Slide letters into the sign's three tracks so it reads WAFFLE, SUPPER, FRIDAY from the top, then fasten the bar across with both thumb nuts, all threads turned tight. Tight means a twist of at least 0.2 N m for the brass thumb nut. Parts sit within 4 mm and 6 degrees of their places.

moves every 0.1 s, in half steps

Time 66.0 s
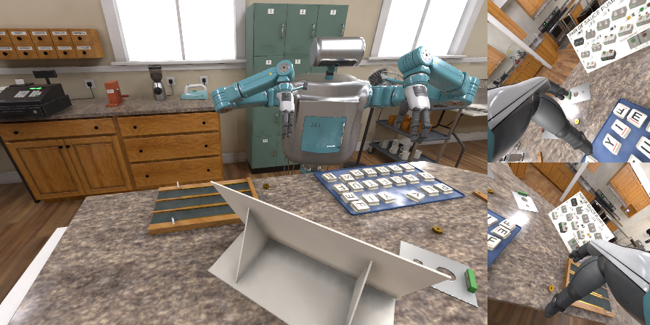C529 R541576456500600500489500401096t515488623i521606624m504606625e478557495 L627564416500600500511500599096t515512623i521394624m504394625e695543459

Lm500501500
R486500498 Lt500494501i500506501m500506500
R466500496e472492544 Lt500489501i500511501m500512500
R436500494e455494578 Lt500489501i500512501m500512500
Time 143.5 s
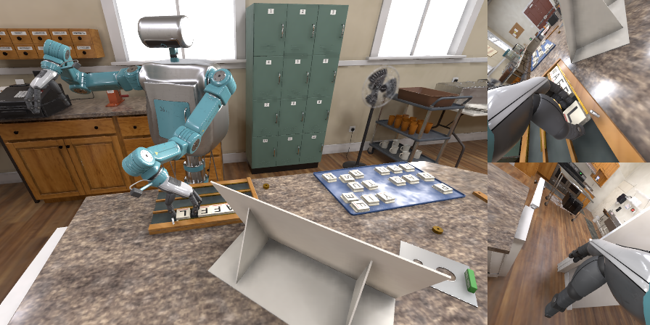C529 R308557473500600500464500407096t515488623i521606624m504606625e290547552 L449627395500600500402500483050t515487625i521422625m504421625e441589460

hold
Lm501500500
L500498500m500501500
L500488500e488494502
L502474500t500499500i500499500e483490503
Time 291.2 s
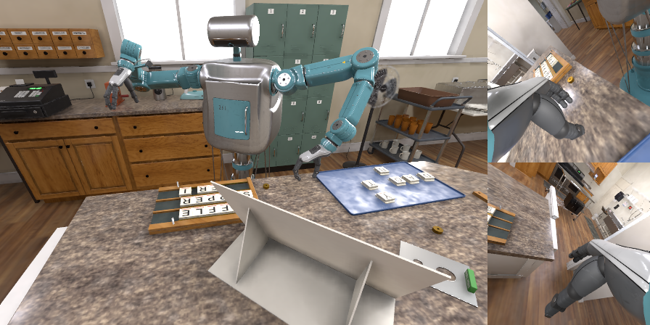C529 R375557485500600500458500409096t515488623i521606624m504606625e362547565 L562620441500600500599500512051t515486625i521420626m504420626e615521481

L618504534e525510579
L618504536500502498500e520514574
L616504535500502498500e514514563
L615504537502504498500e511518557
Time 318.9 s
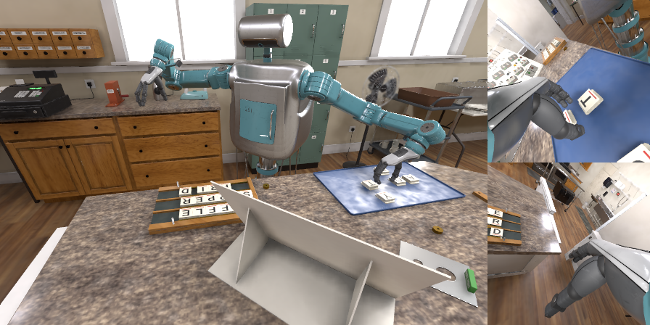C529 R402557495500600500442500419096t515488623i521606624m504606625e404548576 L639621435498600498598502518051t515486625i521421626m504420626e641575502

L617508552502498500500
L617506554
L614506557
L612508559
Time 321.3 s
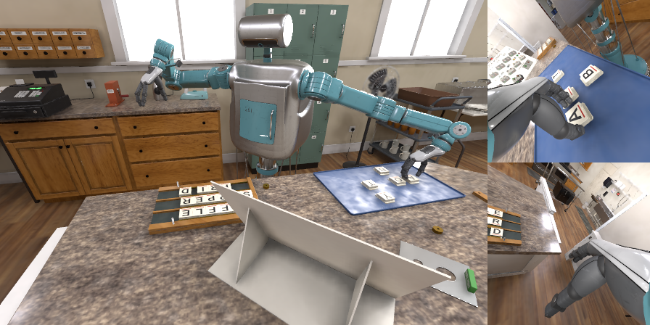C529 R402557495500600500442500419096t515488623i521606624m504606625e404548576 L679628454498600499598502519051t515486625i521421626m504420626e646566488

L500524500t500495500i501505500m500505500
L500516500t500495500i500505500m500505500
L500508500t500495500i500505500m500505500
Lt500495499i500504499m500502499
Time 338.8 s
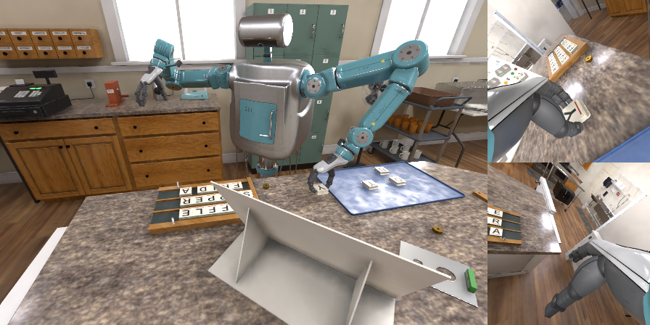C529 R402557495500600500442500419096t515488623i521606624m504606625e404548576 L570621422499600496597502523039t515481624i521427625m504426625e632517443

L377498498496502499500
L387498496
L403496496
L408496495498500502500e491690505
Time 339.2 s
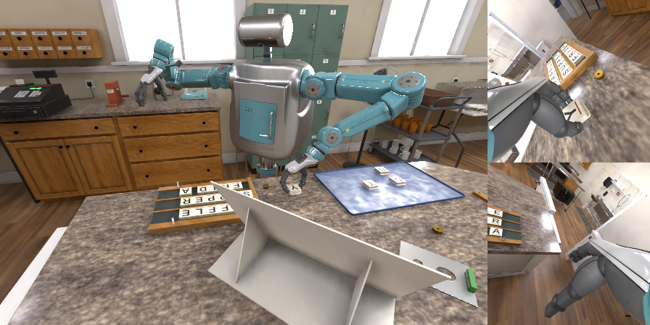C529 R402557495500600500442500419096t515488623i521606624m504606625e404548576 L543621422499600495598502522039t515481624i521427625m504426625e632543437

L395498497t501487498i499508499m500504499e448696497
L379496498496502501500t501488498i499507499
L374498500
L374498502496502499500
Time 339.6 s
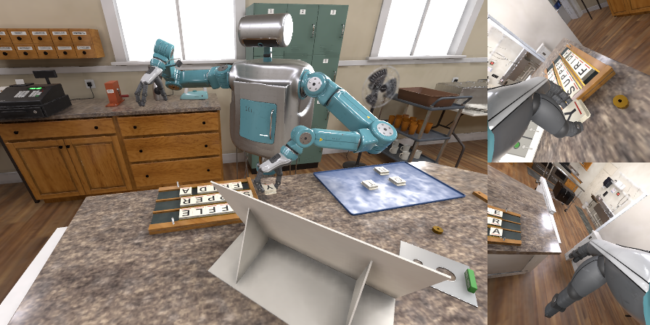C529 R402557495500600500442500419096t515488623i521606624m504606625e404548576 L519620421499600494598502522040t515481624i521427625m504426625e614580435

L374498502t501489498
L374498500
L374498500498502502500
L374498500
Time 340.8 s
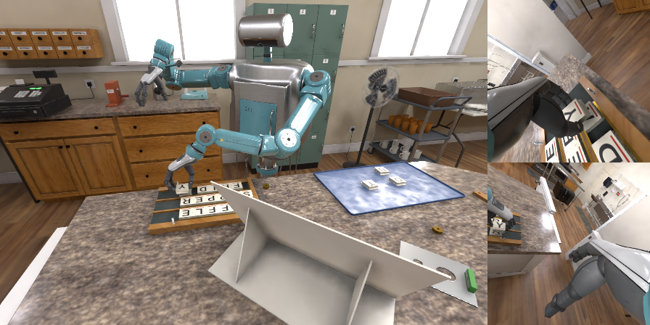C529 R402557495500600500442500419096t515488623i521606624m504606625e404548576 L441620422501599489598501518040t516481624i521427625m504426625e533581437

L409500497e414428528
L436500494e436444532
L468502495e466470521
L490502496
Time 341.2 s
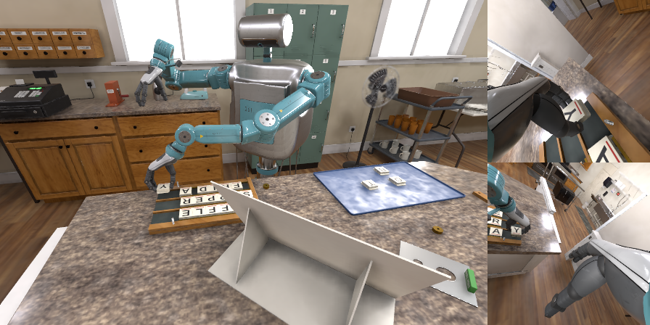C529 R402557495500600500442500419096t515488623i521606624m504606625e404548576 L424619422501599488599501517040t516481624i521427625m504426625e518568443

hold
L500502498500500502500
hold
hold
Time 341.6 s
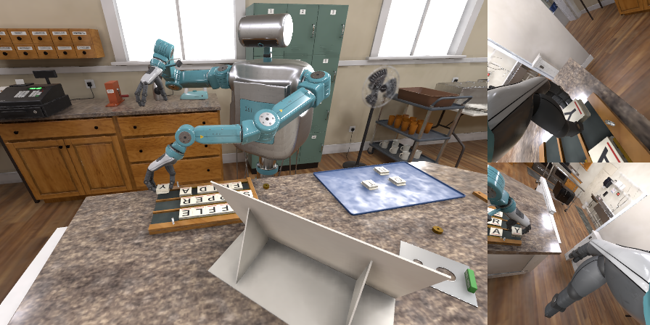C529 R402557495500600500442500419096t515488623i521606624m504606625e404548576 L423620422500599488598502517040t516481624i521427625m504426625e518568443

hold
L502516500500500498500
L502530500501502496500e493496505
L502530502e495494503
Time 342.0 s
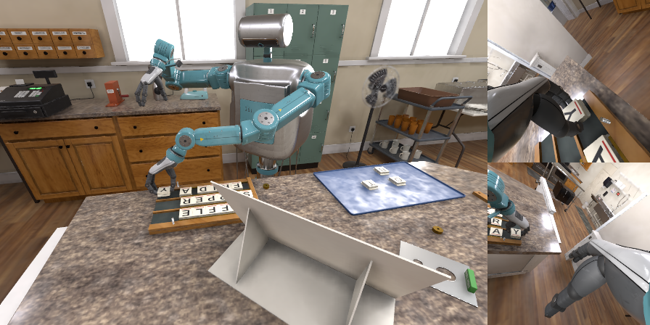C529 R402557495500600500442500419096t515488623i521606624m504606625e404548576 L424624422501599488599501516040t516481624i521427625m504426625e518568444

L502520500e500498500
L501512506e502502498
L502508511502500500500e507502495
L507506507512500504500e512502486
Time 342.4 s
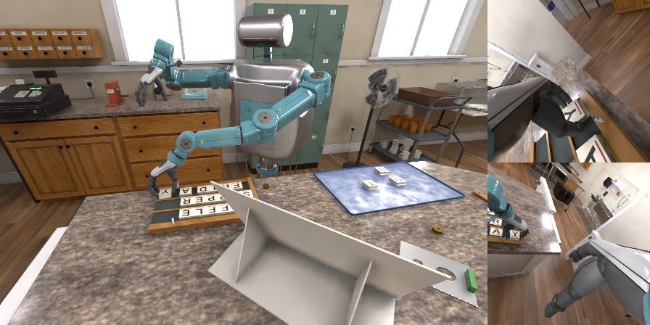C529 R402557495500600500442500419096t515488623i521606624m504606625e404548576 L424626423501599489599501516040t515481624i521427625m504426625e518568443

L514508500519500505500e517502481
L520506499518500503500e522504475
L526504500t500491498i500506499m500503499e531508469
L532502501504500501500t500497500i500502500m500501500e541506462
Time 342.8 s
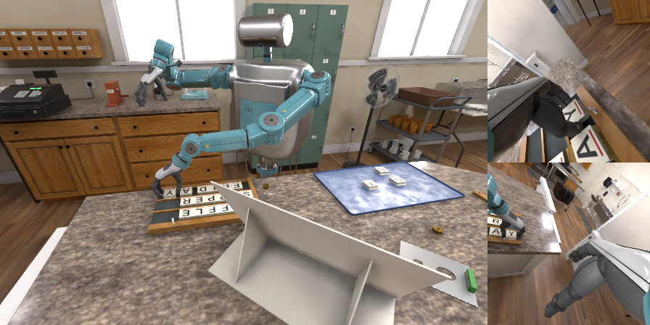C529 R402557495500600500442500419096t515488623i521606624m504606625e404548576 L429627424499600499599501516040t515481624i521427625m504426625e523569438

L538502504t500501500i500499500m500499500e543500458
L539500506500498498500t500501500i500499500m500499500
L535498508501498494500t500502500i500498500m500498500
L524496504505498485500t500502500i500498500m500497500
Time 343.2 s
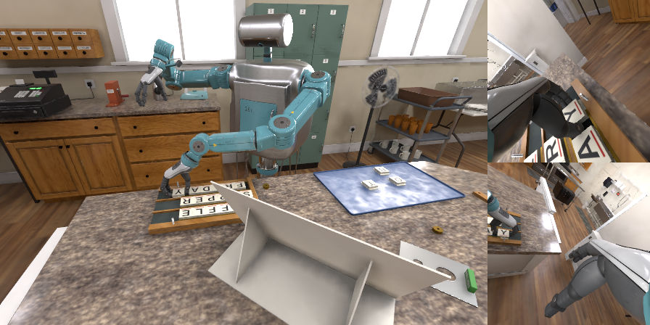C529 R402557495500600500442500419096t515488623i521606624m504606625e404548576 L437627425501600500598499518044t515483624i521424626m504424625e531569430

L514492502506500475500t500504500i500496500m500496500
L512490504505500470500
L513490504505500472500e465468517
L520494503503500482500t500501500e488478502
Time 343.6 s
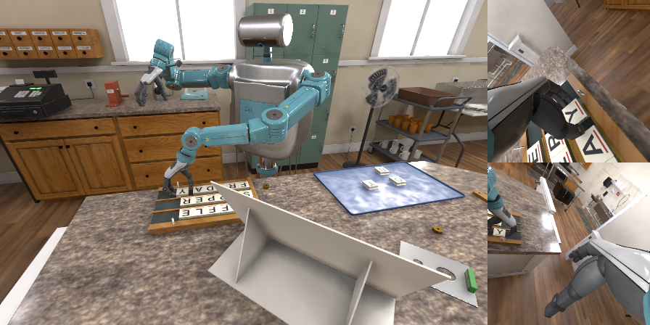C529 R402557495500600500442500419096t515488623i521606624m504606625e404548576 L440625426521598504596479517051t515486624i521421626m504421625e525564433

L524496504e515494484
L524500504
L520500503
L512500502t500499500
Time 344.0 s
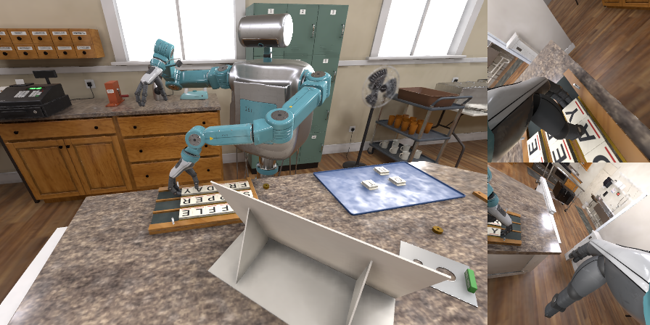C529 R402557495500600500442500419096t515488623i521606624m504606625e404548576 L445625426522598503596478517051t515486624i521420626m504420625e529564430

hold
hold
L502488500t500497500
L509476497500498500500t500496500i500503500m500502500
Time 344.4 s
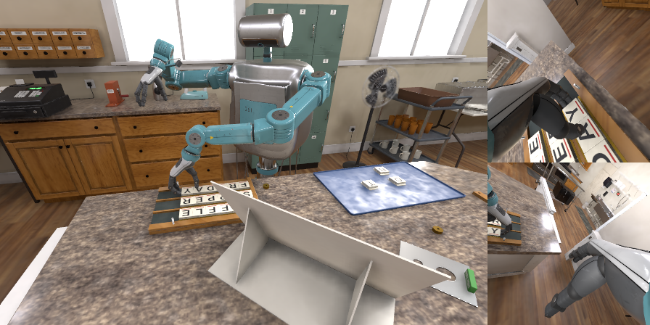C529 R402557495500600500442500419096t515488623i521606624m504606625e404548576 L445623427522598504596478517050t515484624i521419626m504419626e530563429

L531470487498486500500t501484498i500511499m500506499
L557474475494472501500t501479496i500515498m500509498
L584484459489456502500t501480495i500514497m500510498
L601494452489446502500t499509502i500496501m500501501e593494454
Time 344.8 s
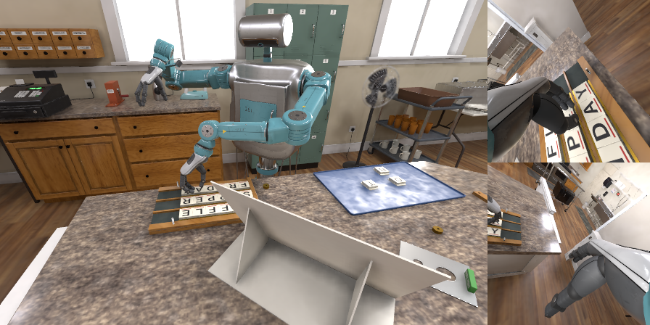C529 R402557495500600500442500419096t515488623i521606624m504606625e404548576 L459619420520598503589481542017t516464621i521435623m504429624e541562421

L612500449489442502500t499516503
L612500447488442502500
L612500447490442500500
L612500447490442500500
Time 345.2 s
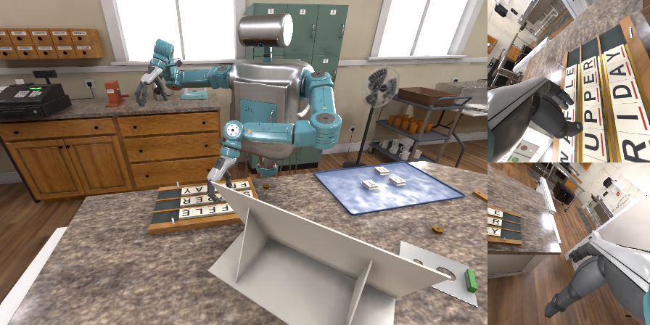C529 R402557495500600500442500419096t515488623i521606624m504606625e404548576 L480619410516599503567487573039t515480624i521426626m504426625e561562414

L612500447489442502500e579498491
L612502447491440503500e576494494
L612502447492440501500
L612502447492442501500
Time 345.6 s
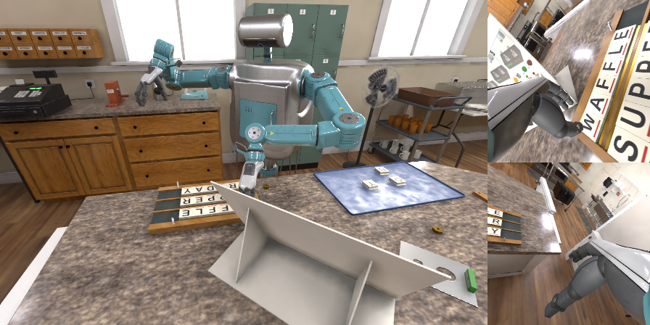C529 R402557495500600500442500419096t515488623i521606624m504606625e404548576 L507619397512599502525495597040t515481624i521426626m504426625e578562413

L612502447491442503500
L612502447493440503500
L612502447493440503500e559488512
L612502447494442501500e555484511
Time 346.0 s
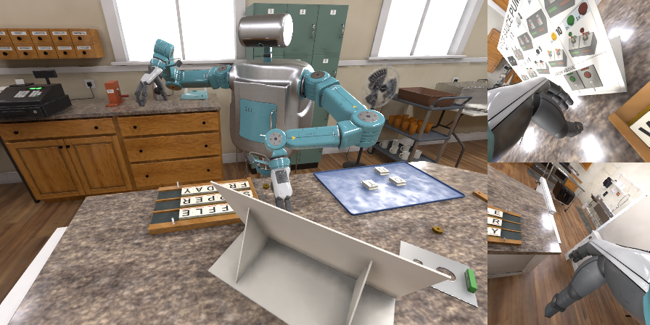C529 R402557495500600500442500419096t515488623i521606624m504606625e404548576 L528619386509600502486500599040t515481624i521426626m504426625e593561415

L610502447494442501500
L612504447495440503500
L612502447495440503500
L612502447495442503500
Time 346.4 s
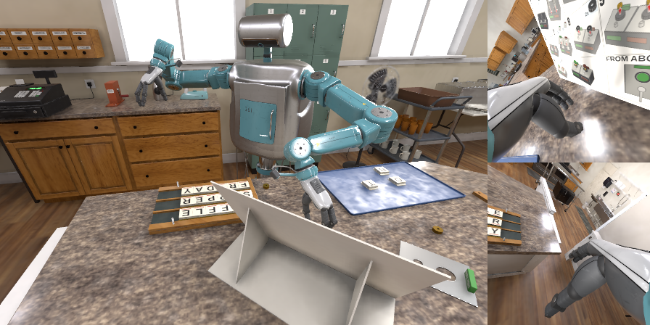C529 R402557495500600500442500419096t515488623i521606624m504606625e404548576 L555620373505600501440502580040t515481624i521426626m504426625e604559418

L610502447495442503500
L610502447497442504500e521486508
L612502447497442504500
L607500451497444504500
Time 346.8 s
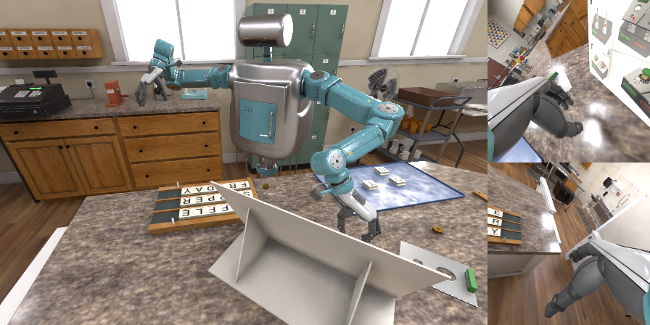C529 R402557495500600500442500419096t515488623i521606624m504606625e404548576 L579620361501600501412501547040t515481624i521426626m504426626e609557420

L585500461497454504500
L557500473498468502500
L529500486498484500500
L509500495
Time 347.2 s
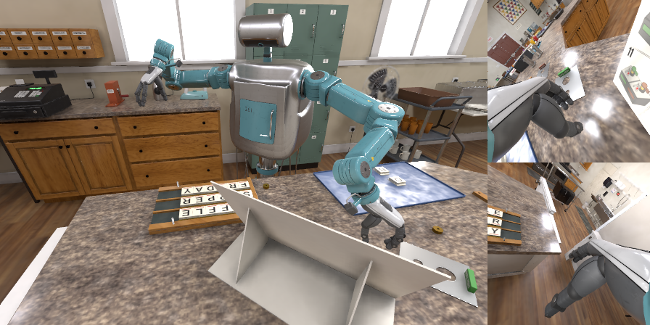C529 R402557495500600500442500419096t515488623i521606624m504606625e404548576 L589620356500600500404500528040t515481624i521426626m504426626e609557420

hold
hold
B499501501
B494505504
B485514511
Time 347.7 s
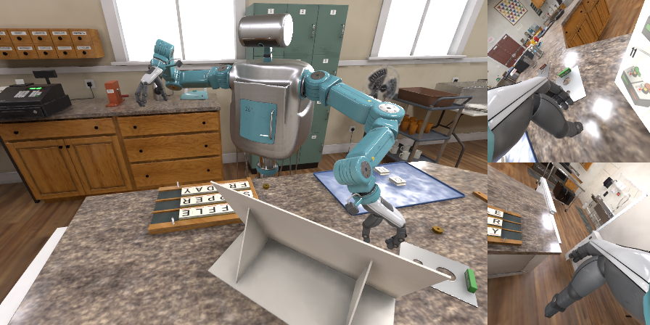C529 R403558495500600500442500418096t515488623i521606624m504606625e405548576 L591620357500600500404500528040t515481624i521426626m504426626e611557421

B474523519
B465531526
B459536530
B457538532
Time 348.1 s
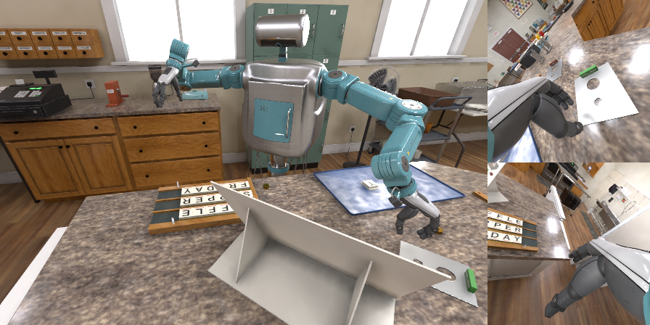C529 R425557490500600500448500414096t515488623i521606624m504606625e421548570 L623620366500600500402500521040t515481624i521426626m504426626e637557432

B457537532
B460535530
B466530525
B475522519
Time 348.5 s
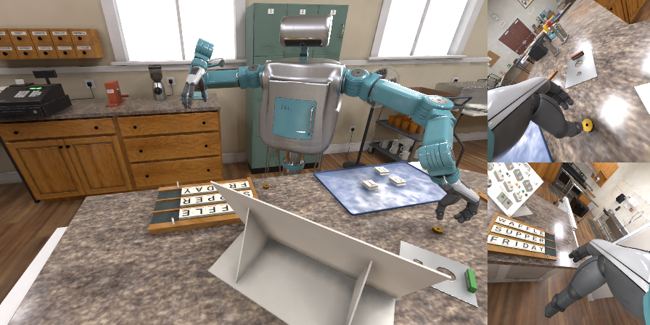C529 R453557486500600500457500410096t515488623i521606624m504606625e440548566 L661620381500600500401500512040t515481624i521426626m504426626e669557447

B485513511
B495506505
B497509506
B492522514
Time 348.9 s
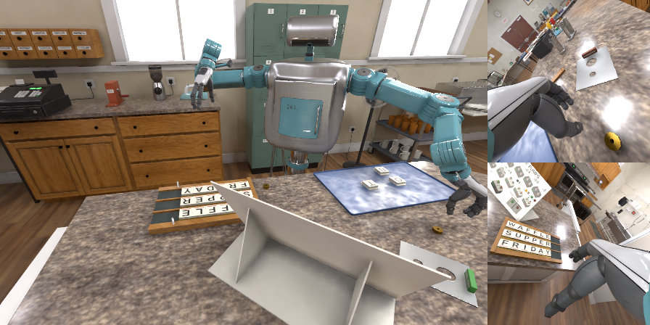C529 R459558485500600500459500409096t515488623i521606624m504606625e446548564 L670620385500600500400500509040t515481624i521426626m504426626e678557452

B485537522
B480547528
B478551531
B478550531
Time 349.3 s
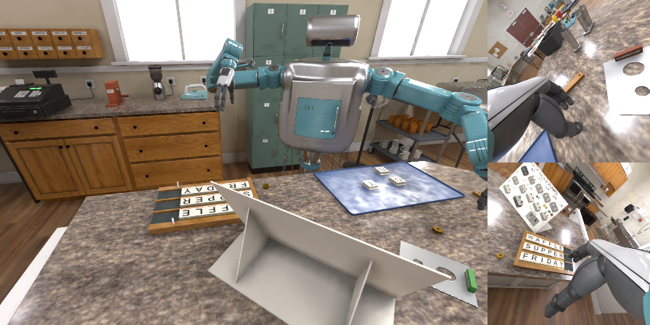C529 R486557475500600500467500406096t515488623i521606624m504606625e466548553 L705620393500600500400500501040t515481624i521426626m504426626e706557460

B481545528
B485536522
B490523514
B496509506
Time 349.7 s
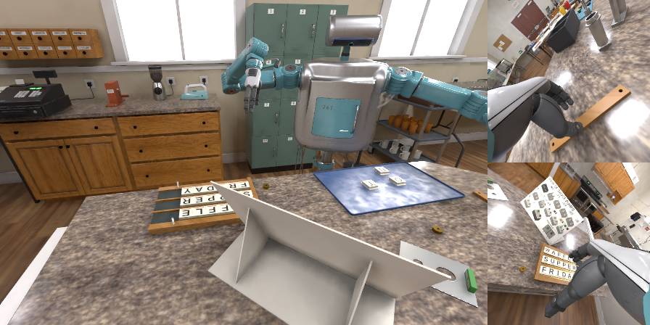C529 R510557468499600500473500404096t515488623i521606624m504606625e483548544 L733621401500600500400500494040t515481624i521426626m504426626e729557468

hold
hold
hold
hold
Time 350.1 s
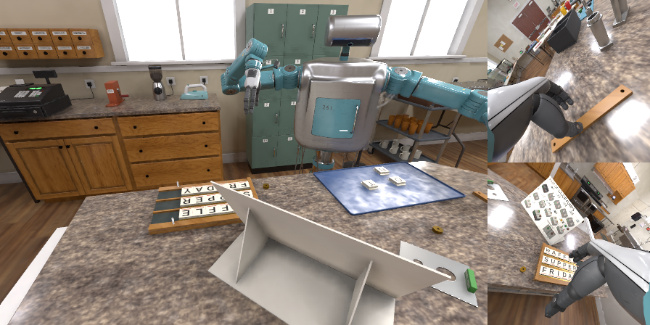C529 R508557468500600500473500404096t515488623i521606624m504606625e483548544 L732620402500600500400500494040t515481624i521426626m504426626e729557468

hold
hold
L497506495
L495514493
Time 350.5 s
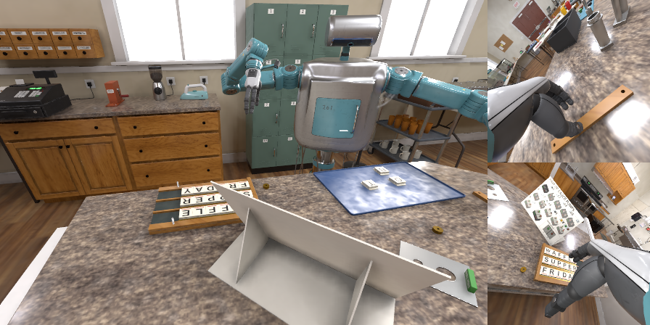C529 R509557468500600500473500404096t515488623i521606624m504606625e483548544 L732620402500600500400500494040t515481624i521426626m504426626e729557468

L495518493500502500500
L495516493
L497510495
hold
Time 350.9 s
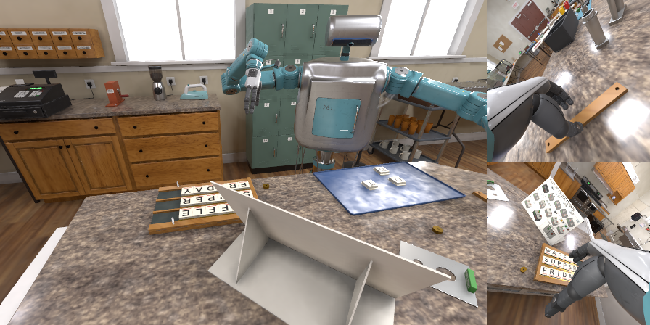C529 R509557468500600500473500404096t515488623i521606624m504606625e483548544 L731624400500600500400500495040t515481624i521426626m504426626e727559467

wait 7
L498500500
hold
hold
hold
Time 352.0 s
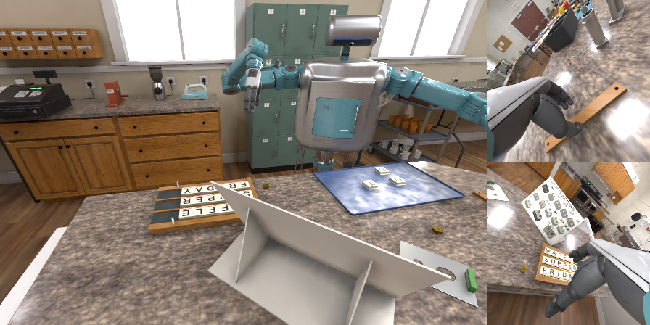C529 R509557468500600500473500404096t515488623i521606624m504606625e483548544 L731624400500600500400500495040t515481624i521426626m504426626e727559467

L499514504
L499528506
L499534506
L500530502502502500500t500497500i500504500m500503500
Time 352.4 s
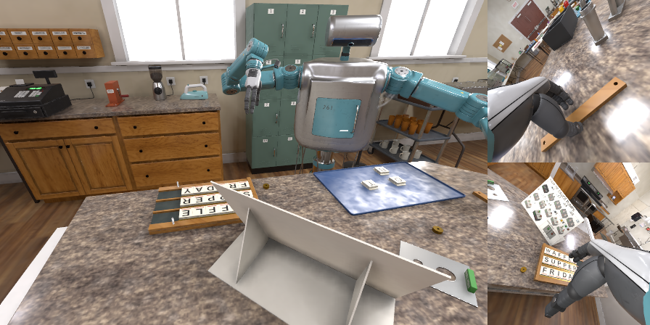C529 R509557468500600500473500404096t515488623i521606624m504606625e483548544 L731628401500600500400500495040t515481624i521426626m504426626e727560467

L500524500t500491500i500509500m500509500
L500516500500500500500t500489501i500506500m500505500
L500508500t500496501i500506500m500506500
Lt500496500i500504500m500504500
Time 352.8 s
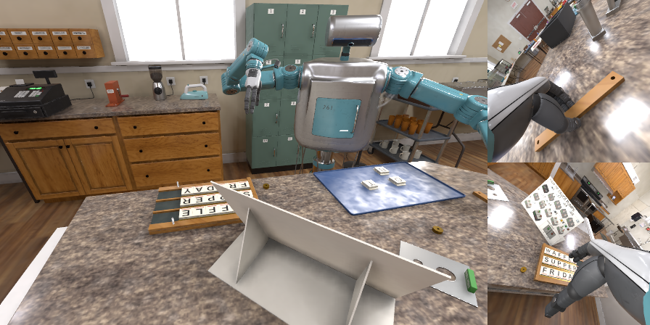C529 R509557468500600500473500404096t515488623i521606624m504606625e483548544 L731632401500600500400500495025t515473625i521433626m504432626e726562467

Lt501491497i500508498m500504499
Lt502480493i500513495m500506497
Lt502479492i500513495
L500498500t501482495i499511497
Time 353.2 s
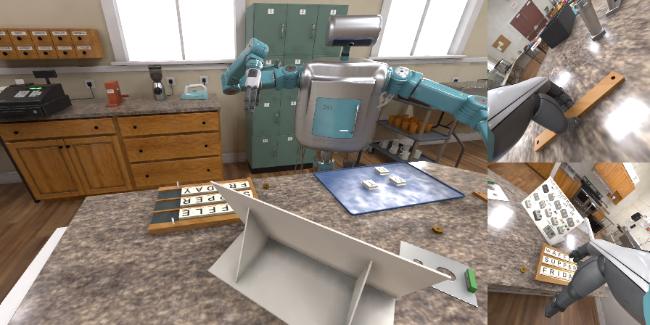C529 R509557468500600500473500404096t515488623i521606624m504606625e483548544 L731632401500600500400500495021t515471624i521435625m504435625e726562467

L500488500t501483495i499511497
L500474500t502482494i499513496
L498456502500502500500t502483494i500512496
L489446502500508500500
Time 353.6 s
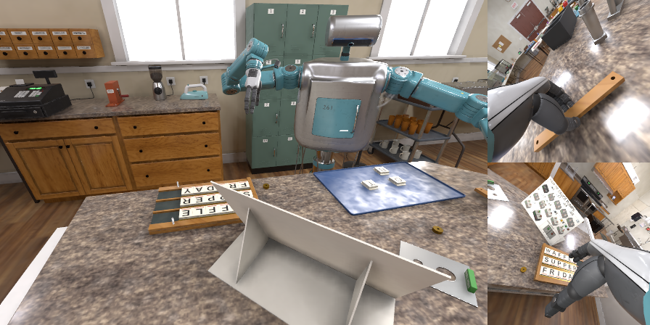C529 R509557468500600500473500404096t515488623i521606624m504606625e483548544 L731627401500600500400500496021t515471624i521435625m504434625e727560467

L461456506500524500500t502484495i499511496
L431470511500542500500
L408482515502556500500t502482494i499512496
L396488517502566500500e511490510
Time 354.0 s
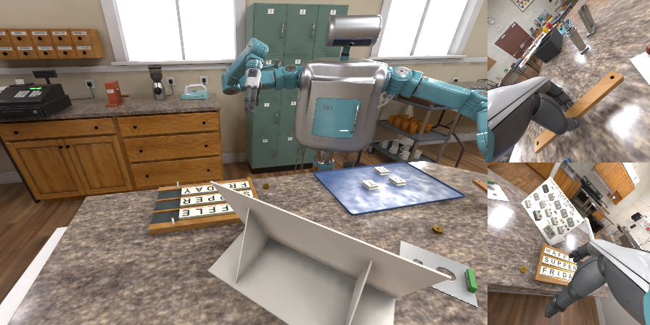C529 R509557468500600500473500404096t515488623i521606624m504606625e483548544 L720620403500600500402500518021t515471624i520435625m504435625e731557470

L390492518500570500500t502480494i500513496m501506498e507490505
L390492516500570502500i500514496
L390492516502568502500
L390490518502568502500
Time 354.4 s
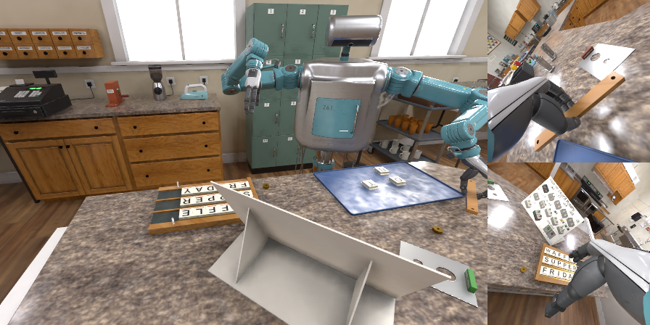C529 R509557468500600500473500404096t515488623i521606624m504606625e483548544 L694618407500600500428500569021t515471624i521435625m505435625e731556471

L390492518500570500500
L390492518500570500500t502482494i499512496
L390492518502568502500e481502481
L388490516502568502500t502483495m500505498e481500479
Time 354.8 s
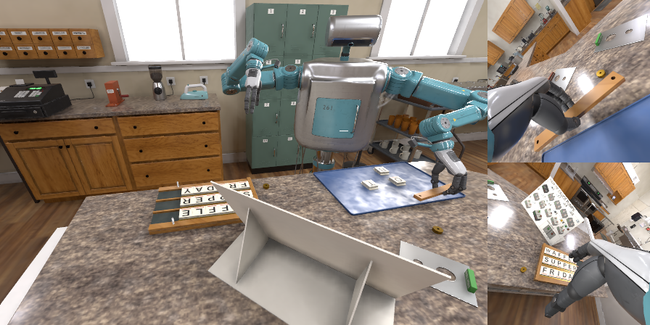C529 R509557468500600500473500404096t515488623i521606624m504606625e483548544 L670616412501600500472500596021t515471624i521435625m505435625e728557468

L390490516500570502500i500511497e476502476
L390490518500570502500
L390490516500568502500
L390490516500568500500
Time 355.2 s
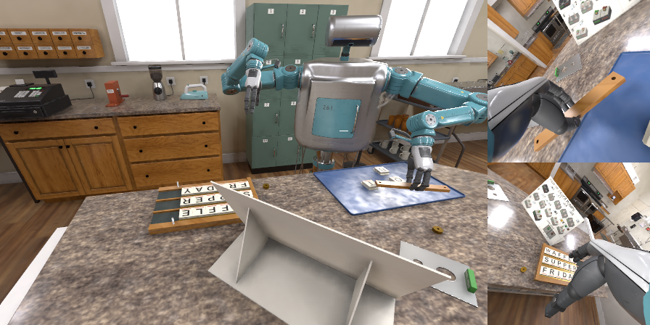C529 R509557468500600500473500404096t515488623i521606624m504606625e483548544 L646614415500600500523500597021t515471624i522435625m505434625e722559462

L390490516500570500500
L390490516502570502500t501484495e449496463
L392492517502568502500e441492462
L396490517500566502500
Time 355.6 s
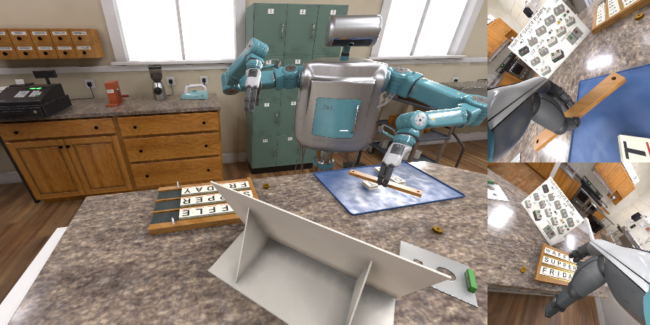C529 R509557468500600500473500404096t515488623i521606624m504606625e483548544 L625612419500600500564500577021t515471624i522435625m505434625e710558454

L417492513500554502500
L442494509500538502500
L471498505500518500500
L492500501500506500500
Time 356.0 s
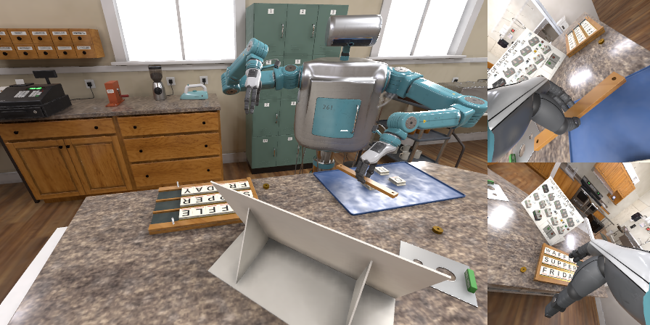C529 R509557468500600500473500404096t515488623i521606624m504606625e483548544 L609611422500600500587500550021t515471624i522435625m505434625e701558449

L500500500
hold
B500499500
B503494498
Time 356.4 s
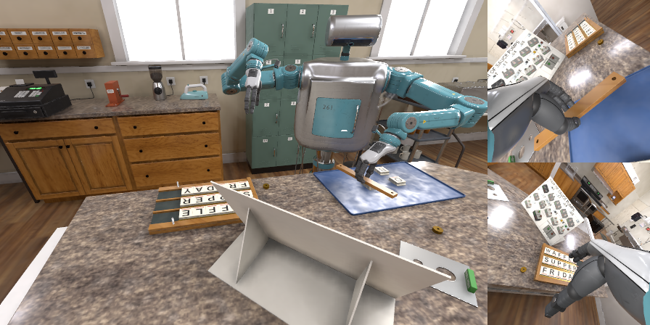C529 R509557468500600500473500404096t515488623i521606624m504606625e483548544 L609611422500600500587500549021t515471624i522435625m505434625e701558449

B508484494
Lt502484495 B513473489
L492500499 B517463485
B521455482
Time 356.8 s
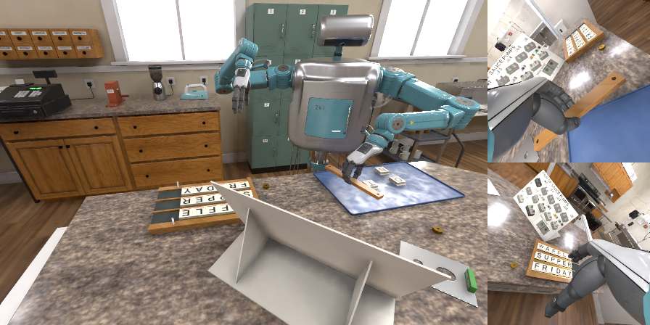C529 R495557469500600500470500405096t515488623i521606624m504606625e471548547 L593611420500600500589500546021t515471624i522435625m505434625e686558445

B524449480
B526445479
B527443478
B526444478
